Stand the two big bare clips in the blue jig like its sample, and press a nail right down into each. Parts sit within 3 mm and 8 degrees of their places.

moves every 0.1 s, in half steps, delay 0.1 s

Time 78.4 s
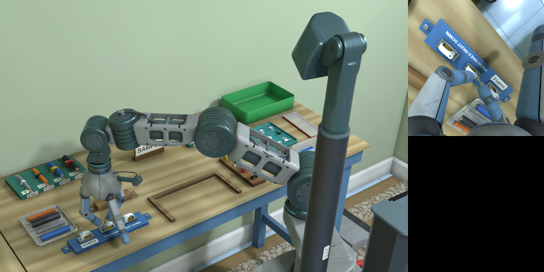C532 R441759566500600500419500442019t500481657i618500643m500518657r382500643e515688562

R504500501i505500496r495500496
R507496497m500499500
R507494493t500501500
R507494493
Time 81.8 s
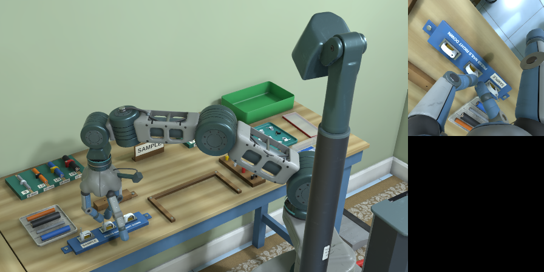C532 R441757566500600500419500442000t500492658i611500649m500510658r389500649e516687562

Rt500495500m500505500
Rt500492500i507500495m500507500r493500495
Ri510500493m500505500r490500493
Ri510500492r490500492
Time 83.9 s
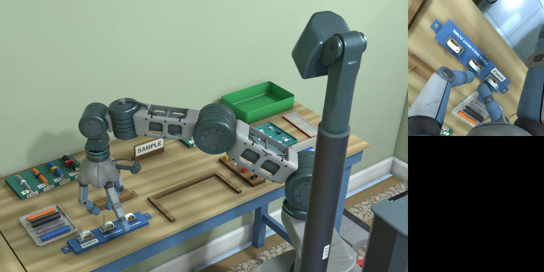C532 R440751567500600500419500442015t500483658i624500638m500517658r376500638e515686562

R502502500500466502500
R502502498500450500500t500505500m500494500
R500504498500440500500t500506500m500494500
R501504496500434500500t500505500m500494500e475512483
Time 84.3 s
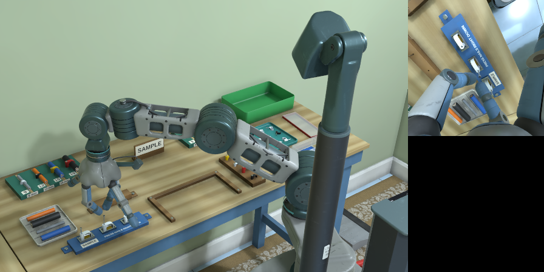C532 R440751566500600500438500421003t500488658i624500638m500511658r376500638e515686562

R503502496500434500500m500497499
R503502496500434500500t500507496i499500501m500489494r501500501
R500502498500432500500t500510495i494500505m500485492r507500506e477512483
R500502498500432500500t500504498i493500506m500493497r507500506
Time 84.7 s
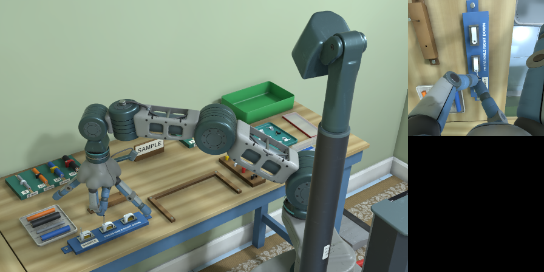C532 R440751565500600500484500401000t500493657i623500639m500507658r376500638e515686561

R503504496498434500500i493500506m500494497r507500506
R503502496500438500500t500503498i493500505r506500505
R502502498500444500500t500503498i496500503m500495497r504500503
R502502498500452500500t500503498i498500501r501500500
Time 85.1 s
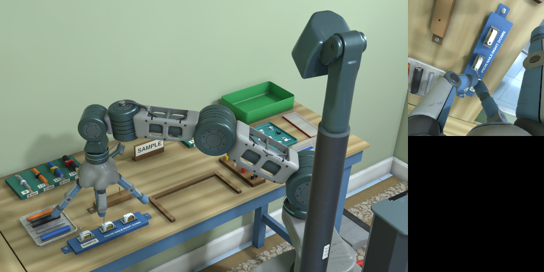C532 R440751564500600500532500405000t500492658i615500646m500507658r385500646e515686561

R500502500500462500500i498500502r499500499
R500504500500472500500r501500501
R502504500500480500500t500503498i498500501r503500502
R504504503498490500500t500502498i503500498r503500502
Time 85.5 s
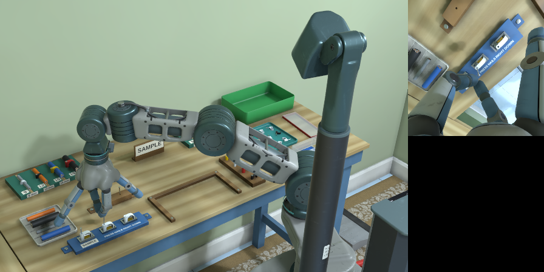C532 R440751564500600501556500417000t500492657i612500648m500507658r385500646e515686560

Ri505500496r500500499
Rm500496497r501500500
hold
Ri501500499r501500501
hold
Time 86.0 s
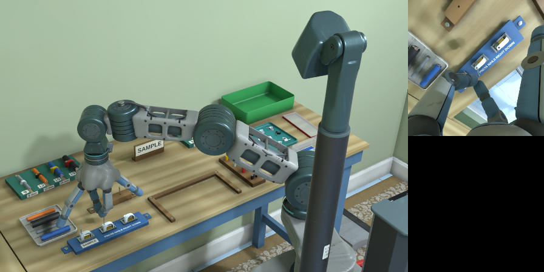C532 R440751563500600500558500419000t500491657i617500645m500507657r388500647e515686561

Rt500502499
R503502505i498500502
Ri497500502
hold
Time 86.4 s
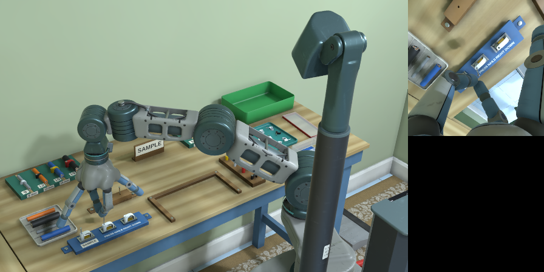C532 R440751564500600500558500419000t500491657i617500645m500507657r388500648e515686561

Ri499500500
Ri498500502m500497498
R506504503i497500502
R509508508
R510510510i500500499
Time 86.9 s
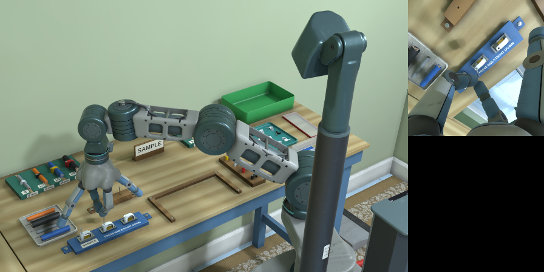C532 R440751564500600500558500419000t500491657i613500647m500507657r388500648e515686561

R507512507i500500499
R504514503i501500500
R502516502i500500501
R502516502e478520488
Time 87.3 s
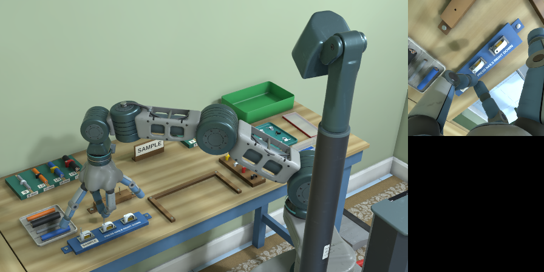C532 R442753565500600500558500419000t500491657i612500647m500507657r388500648e516686562

R501514504t500504498i502500498m500493496r499500499
R501516504i506500495m500493497r497500498
R501520504500500500500t500504498i505500496
R501520504i501500499r497500498
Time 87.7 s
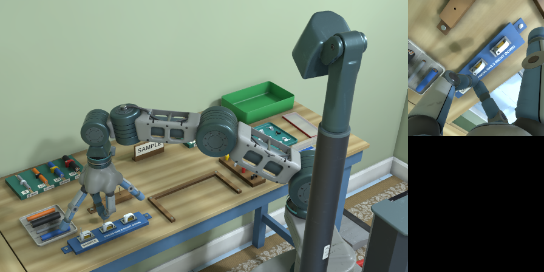C532 R441755565500600500558500418000t500492656i614500646m500506656r388500647e516688562

R501522504t500505498
R501524504i499500500r498500499
R503524505i501500500m500494498
R503520505
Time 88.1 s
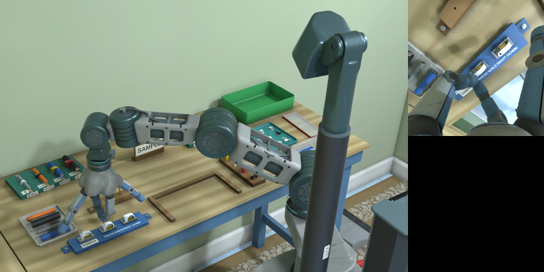C532 R441757565500600500558500419000t500492656i615500645m500505656r384500645e516689562

R503520505t500505498m500493497r498500498
hold
Rt500507497i502500498m500491495r498500498
R504520503t500506498m500494497
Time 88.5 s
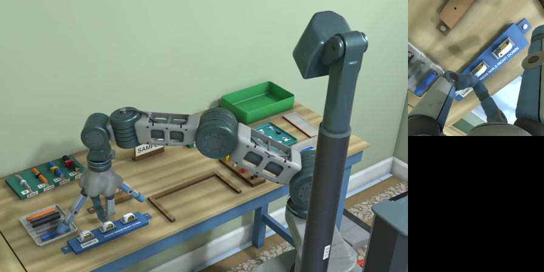C532 R441757565499600500558501419000t500492657i617500645m500504656r382500644e516689562

R504506503t500504498i503500498m500496498
R505482505500502498500t500498499i504500497m500503500r497500497
R505468519500518500500t500492500i505500496m500511501r495500496
R507466540500542502500t500490500i505500496m500513501r495500495
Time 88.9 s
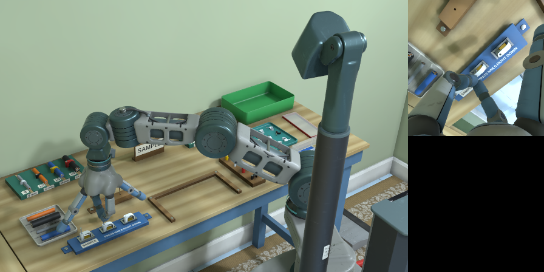C532 R441756566500600500558500418000t500491657i619500642m500505656r381500643e516688562

R510482555498560500500
R511494559498566500500
R511502559500566500500e480514510
R511504561500566500500e484518511
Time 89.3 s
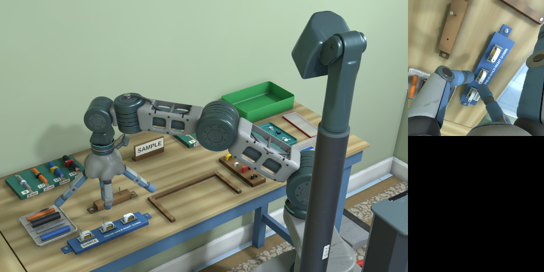C532 R443751575500600500522500402017t500482657i624500639m500518657r376500638e517686566

R509504561500566500500
R509504561498566500500
R509504559500564500500
R511504561500564500500e480500507
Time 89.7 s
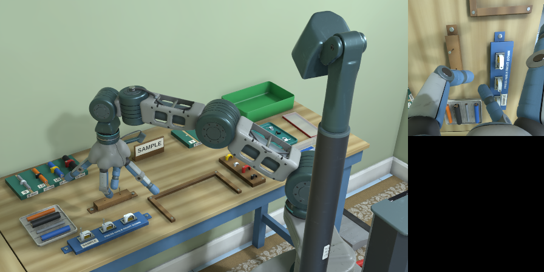C532 R445751588500600500472500404018t500481657i624500638m500518657r376500638e517688572

R510504555500562502500e480490507
R509506552500558502500
R508510544500548500500
R506520536500538500500
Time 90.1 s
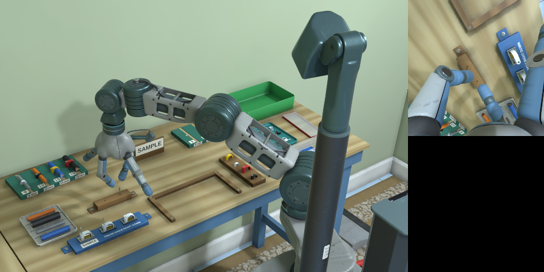C532 R447751600500600500432500427018t500481657i624500638m500518657r376500638e517687577

R504528523500526500500
R504530511500512500500
R504524503
R502514502
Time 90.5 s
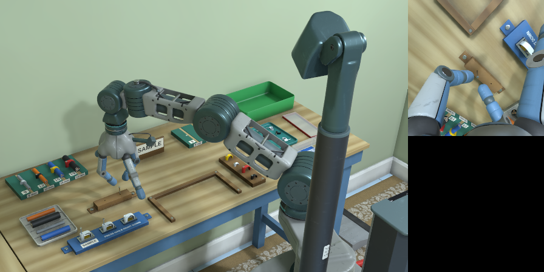C532 R447755605501600500418501442018t500481657i624500638m500518657r376500638e516689579

hold
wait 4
R502504500
hold
hold
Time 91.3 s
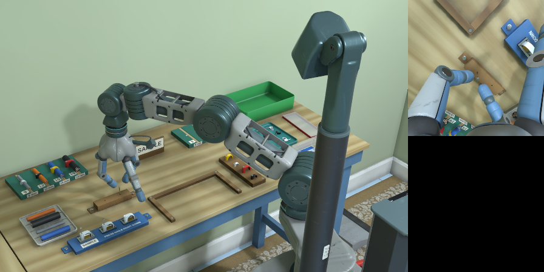C532 R447757605500600501419501442018t500481657i624500638m500518657r376500638e517689579

hold
R500514500
R500524498
R500528498
R502524500
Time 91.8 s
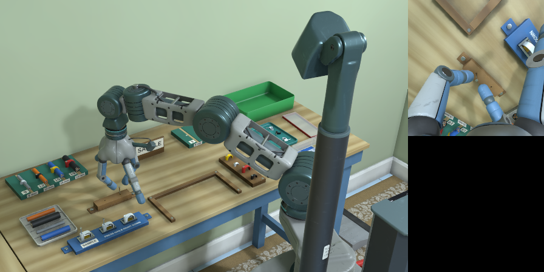C532 R447759604500600501419501442018t500481657i624500638m500518657r376500638e516690579

hold
R502506502
hold
hold
Rt500504500m500495500
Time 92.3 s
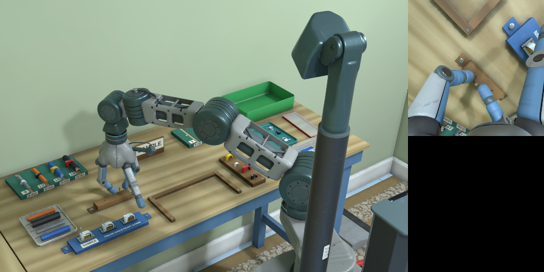C532 R447762604500600501419501442018t500481657i624500638m500518657r376500638e516690579

hold
Rt500504500m500495500
Rt500504500m500495500
Rt500504500m500495500
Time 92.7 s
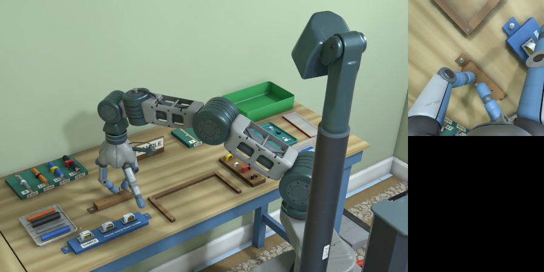C532 R447762604500600501419501442009t500486657i624500638m500513658r376500638e516690579

Rt500504500m500495500
Rt500504500m500495500
Rt500501500m500498499
Rt500503498i499500501m500494496r502500501
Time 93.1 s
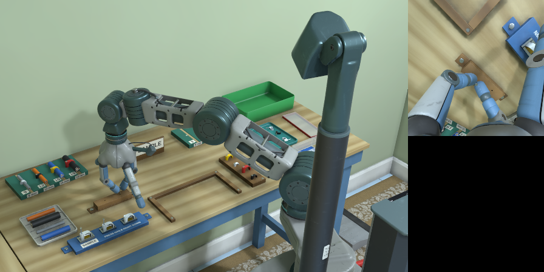C532 R447761604500600501419501442001t500489658i624500638m500509658r376500638e516690579

Rt500504497i495500505m500492495r505500505
Rt500505498i493500506m500492496r507500506
Ri493500506r507500505
Rt500504498i493500505r507500505
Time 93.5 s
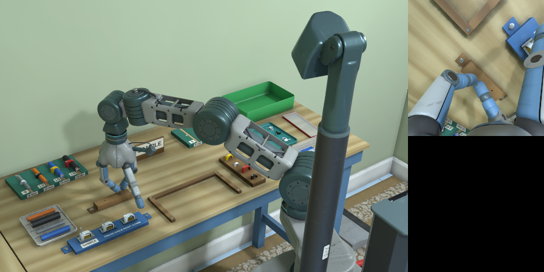C532 R447761604500600501419501442000t500490657i619500643m500508657r381500643e516690579

Ri494500505r507500505
Ri495500504r507500505
R502492502i494500504r507500505
R502468502t500504498i498500501r507500505
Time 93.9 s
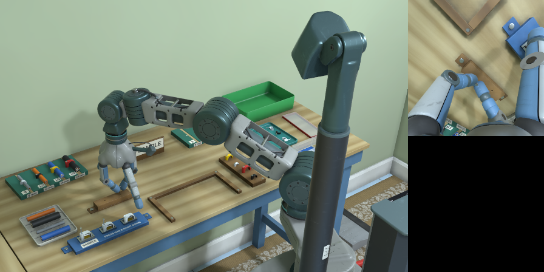C532 R447761604500600501419501442000t500491657i612500648m500508657r390500649e516690579

R504448489r506500504
R510440467i498500501
R516452444i496500503r501500500
R522478423498500500500
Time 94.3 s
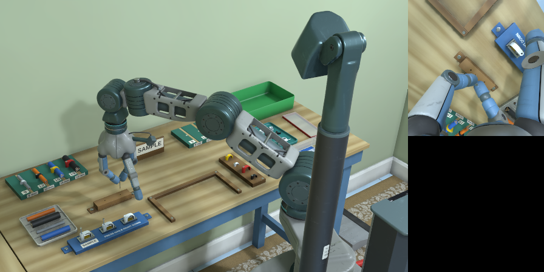C532 R448750599500600501419501442000t500491657i609500650m500508657r396500653e518685577

R524498415e517486454
R523504419i502500498r502500501
R521510433i505500497
R516518448i503500498
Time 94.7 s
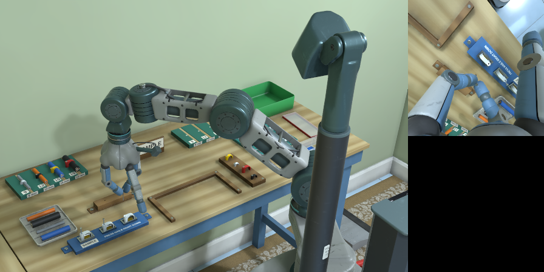C532 R452748581500600501419500442000t500491657i607500651m500508657r396500653e525679569

R510524467i499500500
R504528489i499500500
R502524498i499500501
Ri496500502
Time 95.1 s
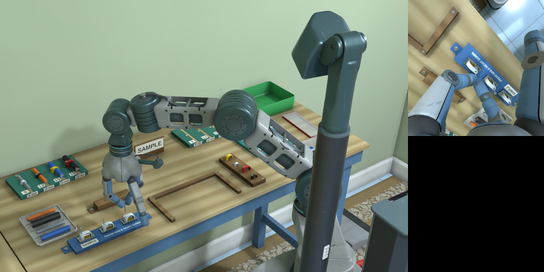C532 R454752575500600500419500442000t500491657i608500650m500508657r398500653e527678565

R502504502
Ri499500500
Ri497500501
R501504504
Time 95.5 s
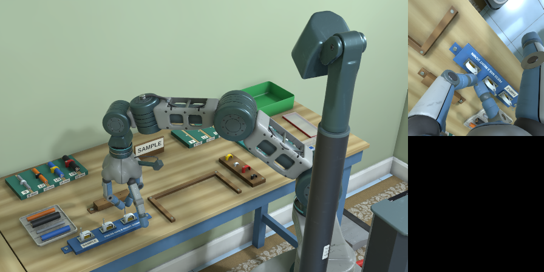C532 R454753575500600500419500442000t500491657i605500652m500508657r398500653e527679565

R501506504
R501510504
R502512502
R502514502
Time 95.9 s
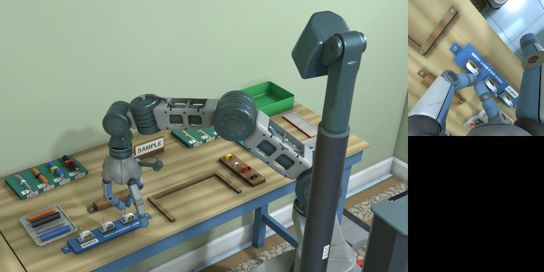C532 R454754575500600500419500442000t500491657i602500653m500508657r398500653e527679566

R502516502
R502512502
hold
Rm500495497
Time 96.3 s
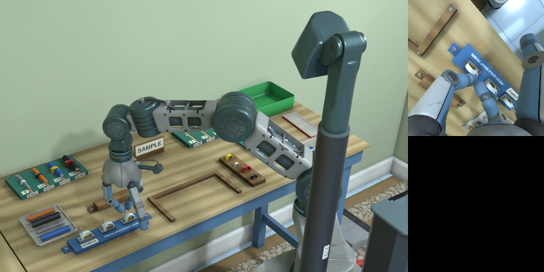C532 R454756575500600500419500442000t500491657i602500653m500508657r398500653e527680566

Rt500502499i503500499m500497498r497500498
Ri506500497r495500497
Rt500501499i502500499m500498499r498500499
Rt500501500i497500501m500499500r502500501
Rt500498500m500502500
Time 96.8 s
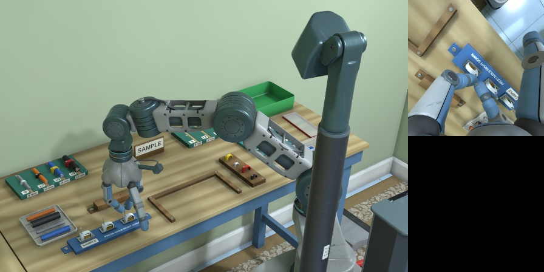C532 R454756575500600500419500442000t500490657i606500651m500508657r394500652e527680566

Rt500496500m500504500
Rt500492500i505500497m500508500r495500497
Rt500495500i514500492r489500493
R502504502i515500490r487500491
